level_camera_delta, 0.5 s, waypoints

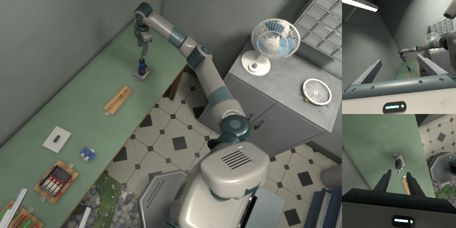R -29 1038 860, 0 100 0, 45 0 -89, 55. L -184 564 17, 25 7 97, 91 32 -26, 128. Base. Camera 2094, 12 91 40, 99 -13 0

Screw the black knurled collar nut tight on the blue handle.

R538448441 L501500500500500500500 B500500500
